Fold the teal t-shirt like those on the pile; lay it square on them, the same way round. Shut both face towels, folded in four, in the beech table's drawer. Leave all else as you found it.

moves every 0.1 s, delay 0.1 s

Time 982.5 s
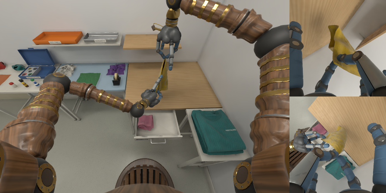C552 R534596407500600500599500511000t500490674i615500677m501508673r384500677e612543340 L524656384549535580415500552000t500510675i630500670m500491674r374500673e394592341 E500552

Lr502500501
Lr502500501
Li501500499r502500501
hold
Li501500499
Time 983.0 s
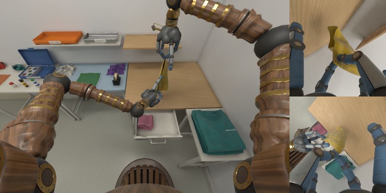C552 R534596407500600500599500511000t500490674i615500677m501508673r384500677e612543340 L524656384549535580415500552000t500510675i628500672m500491674r378500675e394592341 E500552

Lr502500501
hold
hold
hold
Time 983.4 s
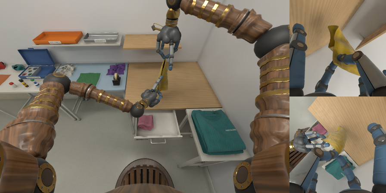C552 R534596407500600500599500511000t500490674i615500677m501508673r384500677e612543340 L524656384549535580415500552000t500510675i624500674m500491674r380500676e394592341 E500552

hold
Lr501500500
hold
Lr501500500
Lr503500501
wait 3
R499499499501497500500 L495499499500501501500
R499500499501493500500 L491499499499502502500
